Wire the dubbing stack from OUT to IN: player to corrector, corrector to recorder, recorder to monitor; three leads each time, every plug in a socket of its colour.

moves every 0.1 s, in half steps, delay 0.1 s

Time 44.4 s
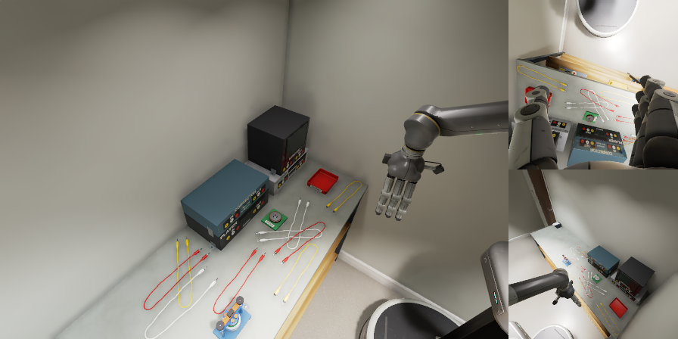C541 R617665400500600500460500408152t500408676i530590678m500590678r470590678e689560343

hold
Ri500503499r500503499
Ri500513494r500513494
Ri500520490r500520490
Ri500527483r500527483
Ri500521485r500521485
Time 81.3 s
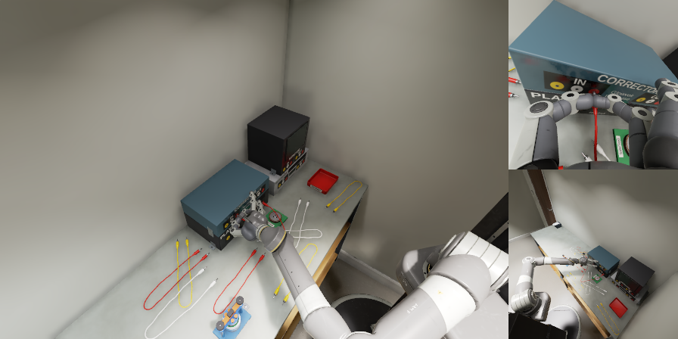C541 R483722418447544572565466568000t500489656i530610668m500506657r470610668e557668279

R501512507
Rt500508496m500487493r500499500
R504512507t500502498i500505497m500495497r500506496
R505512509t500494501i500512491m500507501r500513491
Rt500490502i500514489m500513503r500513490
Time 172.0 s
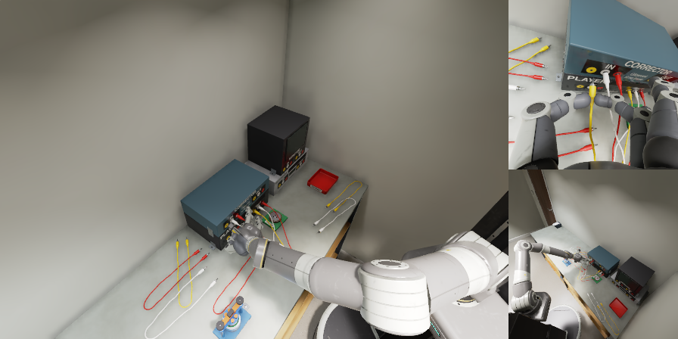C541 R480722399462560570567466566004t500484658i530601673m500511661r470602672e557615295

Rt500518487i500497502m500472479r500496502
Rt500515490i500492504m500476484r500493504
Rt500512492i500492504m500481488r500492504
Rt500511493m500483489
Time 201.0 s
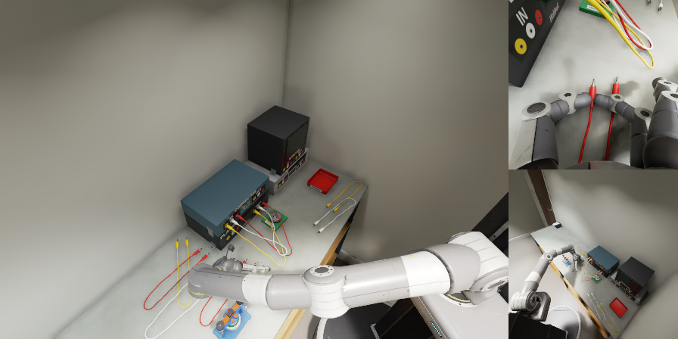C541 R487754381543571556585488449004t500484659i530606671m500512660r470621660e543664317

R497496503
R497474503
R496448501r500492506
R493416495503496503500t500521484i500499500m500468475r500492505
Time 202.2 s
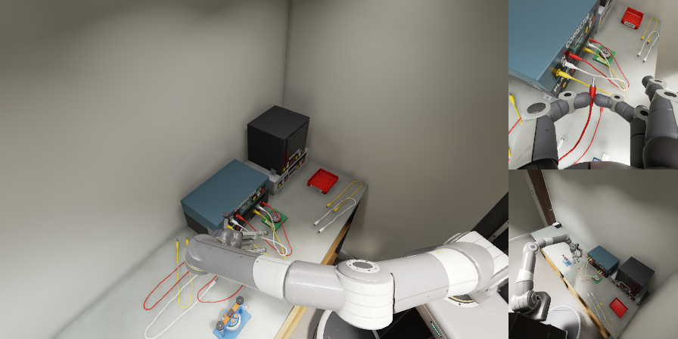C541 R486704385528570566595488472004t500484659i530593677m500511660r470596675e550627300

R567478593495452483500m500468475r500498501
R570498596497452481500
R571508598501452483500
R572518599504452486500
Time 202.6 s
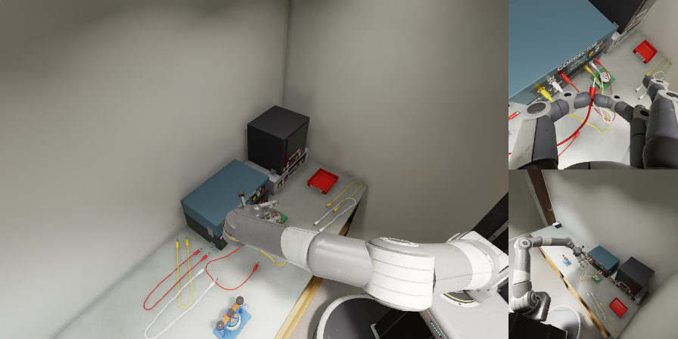C541 R500700406511570571597475509003t500484660i530594676m500510660r470594676e559607300

R569526596505452488500
R560536588506456492500
R553544581506458498500
R545550575506460500500
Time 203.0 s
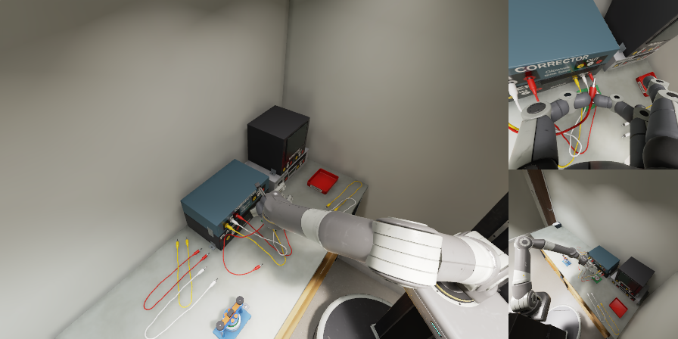C541 R514706426491567574586467540003t500484660i530594676m500510659r470594676e562600306

R542554575504462502500t500524480m500469477
R531554574505464503500e461544561
R516550572505470503500
R499542562504478502500
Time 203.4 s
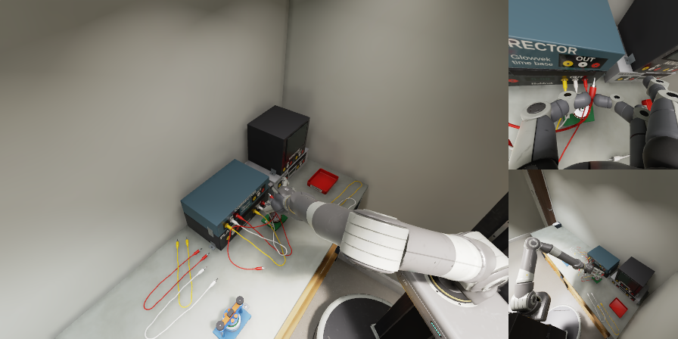C541 R521718443469564570570466562003t500484660i530594676m500510660r470594676e553610320

R488532543501488501500
R484518527
R489508512m500470478
Rt500521483i500497501m500474483r500498501
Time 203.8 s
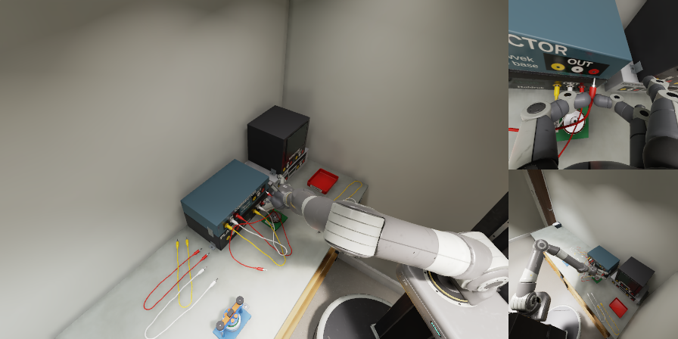C541 R518723450465563569567466566003t500484660i530594676m500510660r470594676e550614328

Rt500518485i500493503m500478487r500493503
Rt500515488i500493503m500483491r500493503
R500500500499500499500t500513489i500498501m500486493r500497501
R499502501489504491500i500502499r500502499
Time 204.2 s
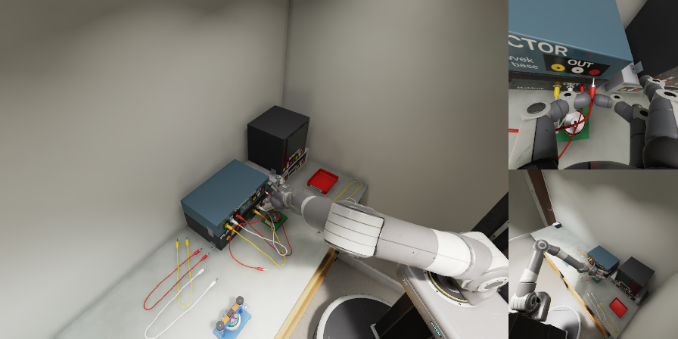C541 R518723450465564569567466566004t500484659i530588679m500511661r470588679e550614328

R497500505483506483500t500512491i500504498m500485491r500505498
R497496508484504482500t500512491i500504498m500481487r500505498
R495496507487504485500t500514491i500504499m500476483
R496496504t500512493i500501500m500478485r500501500
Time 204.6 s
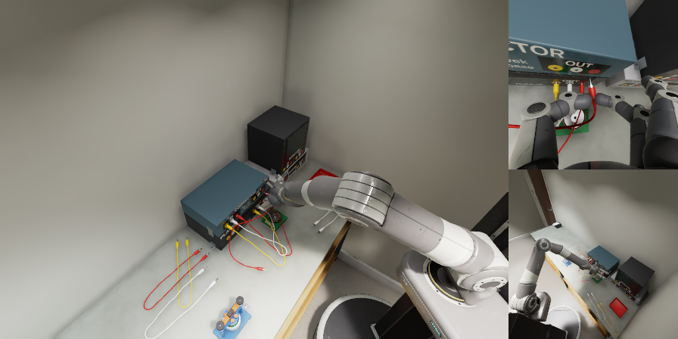C541 R518723451476574562566465567003t500486656i530593677m500513663r470593677e558601342

Rt500513493i500501500m500476483r500501500
Rt500511494i500499501m500478484r500499500
Rt500509495m500481487
R500500500500504500500i500499500
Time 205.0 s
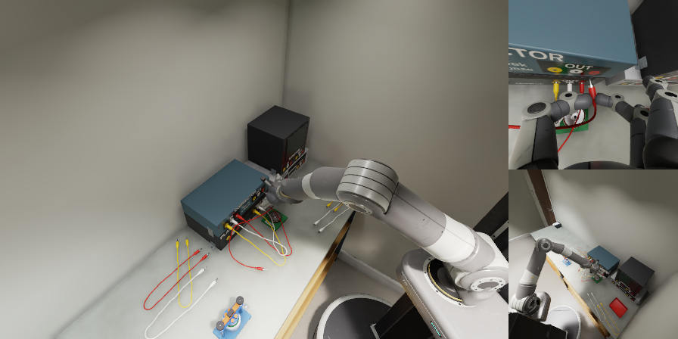C541 R517723451476575561566466567003t500486656i530594677m500513663r470592677e559600344

R499500501503516503500i500500499r500501500
R496500498505528506500t500509496i500501499
R493500495507534505500t500510495m500478485r500502499
R495500497505534503500t500512493m500475481
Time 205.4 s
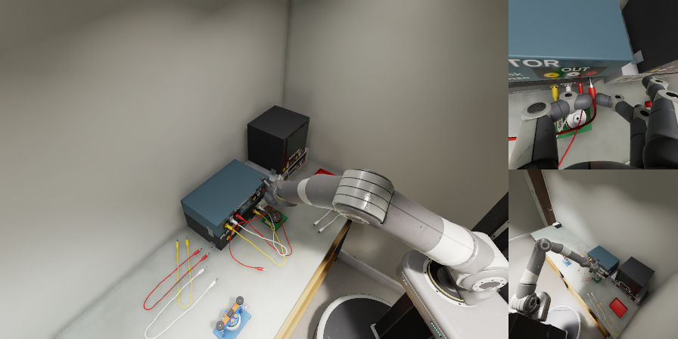C541 R517723451486573567578466553003t500486657i530594676m500513663r470594677e555605337

R496502498505530503500t500515491i500501500m500472478
R493500498505524503500t500517489m500469474
R492500500t500519488m500466470
R494500505t500520487m500464468
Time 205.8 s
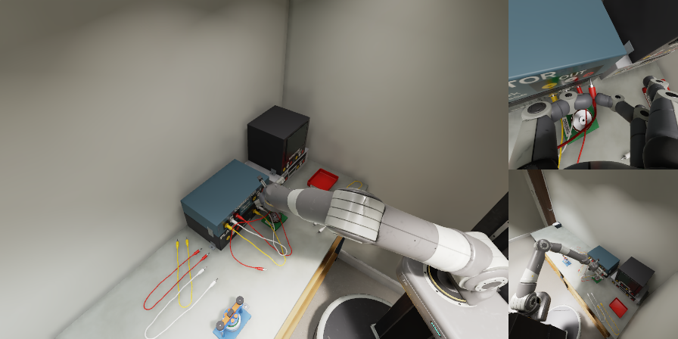C541 R516723450496571571586467538003t500486656i530595676m500513663r470595676e552610333

R494500508t500518489i500499500m500466471r500499501
R493500507t500514491i500495502m500470475r500495502e499500511
R493500504t500511494i500493503m500474479r500492503e501498510
R496498504500500500500t500507497m500479484r500494502
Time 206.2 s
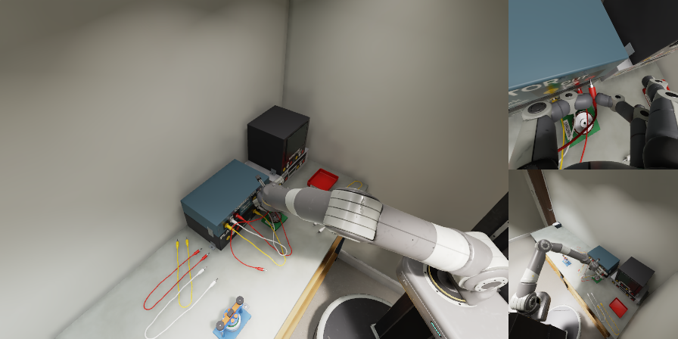C541 R515723452497571571586466538003t500487656i530592677m500513663r470592677e551611334

Rt500509496i500499500m500477482r500501500
Rt500511494i500503498m500474479r500504499
Rt500514492i500505498m500471475r500505498
Rt500516490m500468472
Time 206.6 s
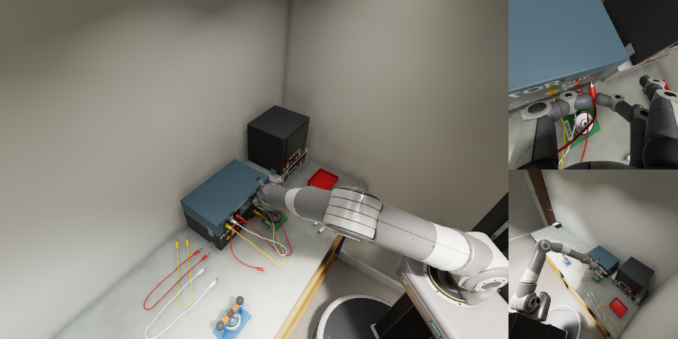C541 R514723452497571571586466538003t500486657i530590678m500513663r470591678e551611335

R500498503503500500500t500519488i500503499m500464467r500502499
R501498504504500502500m500464466
R502496506508498503500
R504496507510498505500m500463465r500501500
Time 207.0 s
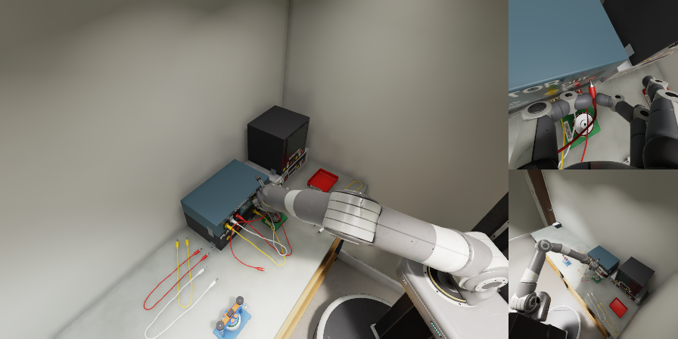C541 R515723452495568573586466538003t500487656i530594677m500513663r470594677e550614332

R504496507510498505500
R502496506510498505500t500517491m500463464
R501498501508498503500t500517490m500470475
R500498500m500470476
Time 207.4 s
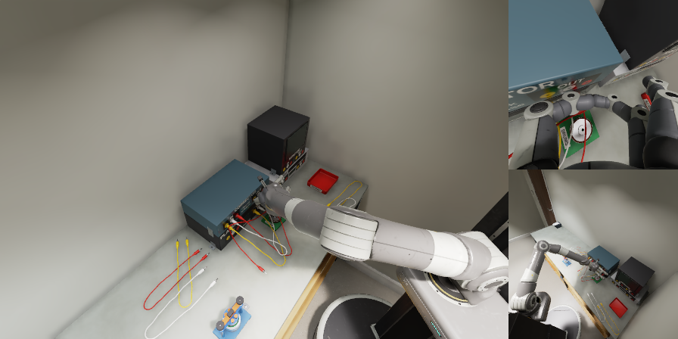C541 R515722454492563577587466537000t500490654i530594677m500506658r470595676e548619326

R497498503
Rt500517490m500469475
Rt500518489
Rm500468474
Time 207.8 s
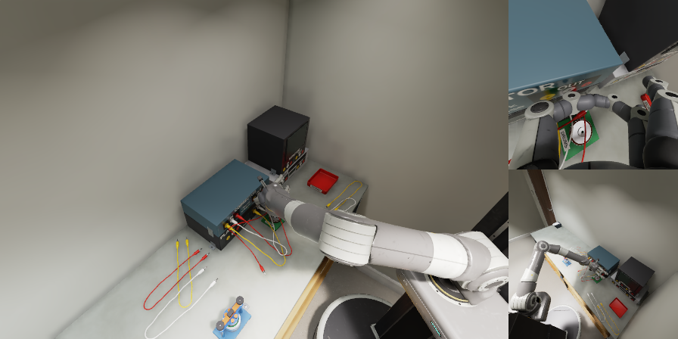C541 R515722454492563577587466536000t500491655i530594677m500507659r470595676e548620326

R509492492t500515490i500503499m500471476r500502499 B500500500
R525480477499498499500t500504496i500514493m500486488r500513493
R538462461493496495500t500490502i500521488m500506498r500517491
R541446447486492491500t500484503m500516501r500521487e550402493
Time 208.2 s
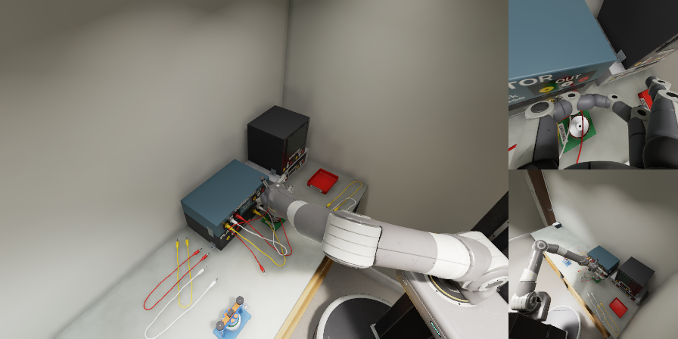C541 R518719451492564577586465538000t500490654i530602673m500507659r470602673e549617323

R542440441481488485500t500484504i500516489r500516489e568386501
R536436438478486482500t500490502i500512490r500512490e580384512
R530432438477484477500t500496501r500508493e586392515
R525434438476478476500m500501500e588402518
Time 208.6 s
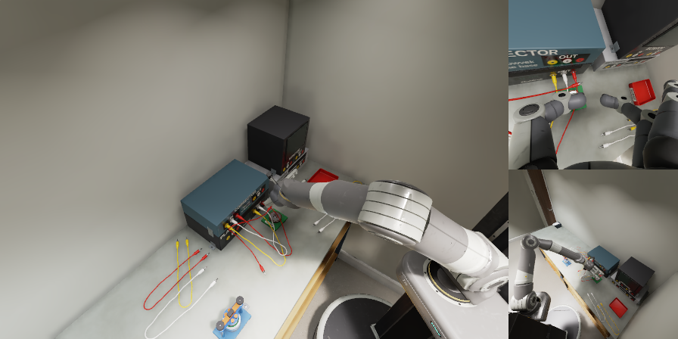C541 R527704436493576565576462552023t500476657i530623659m500522660r470621661e567589323

R518444433476470476500t500500501m500499500e594412524
R511454434480462480500r500504496
R506462438483458483500t500501500
R502472442487454485500
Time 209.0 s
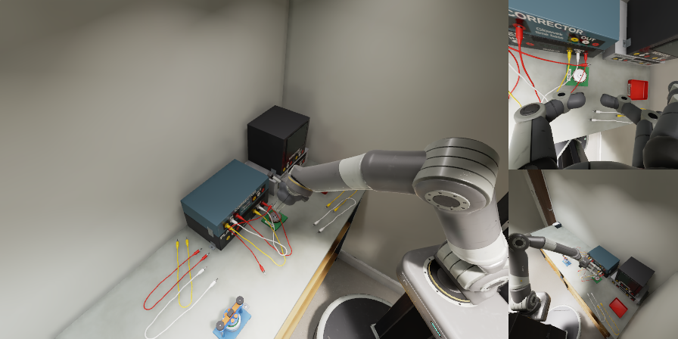C541 R530694423490584553556461573023t500475658i530624657m500522660r470622659e582575326

R497482446488450487500t500501500r500503497
R496490447488450489500t500502500m500499500r500503497
R493492450488448492500
R491496451491446492500t500501500
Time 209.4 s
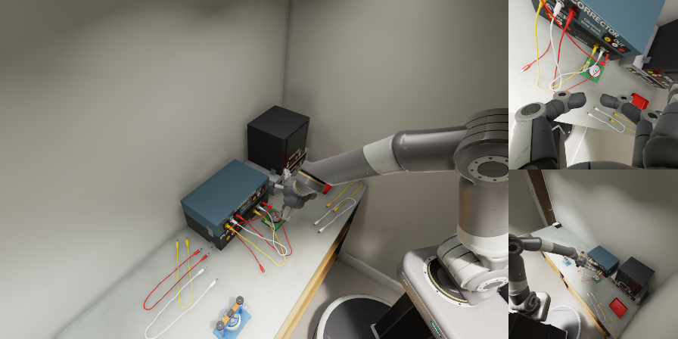C541 R529691409480590538516465592021t500477658i530624657m500521660r470621660e602565335

R488500454492446494500r500503497
R487506455492446494500
R487510458492446494500
R485514462493444493500r500503497
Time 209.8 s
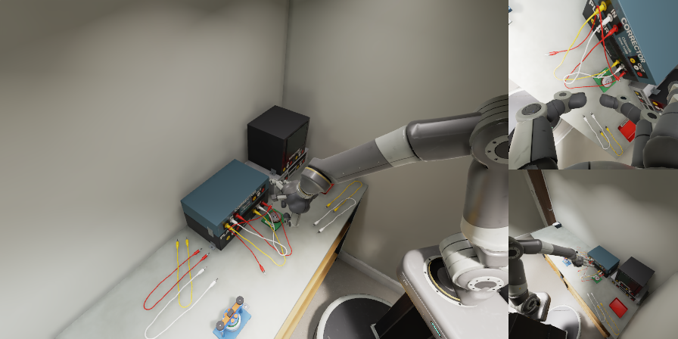C541 R527692400472593525480469593020t500477658i530624657m500521660r470620661e607563340

R484520464493444493500
R482524465493444493500r500503497
R482528468495444491500r500503497
R481534469495444491500r500506494
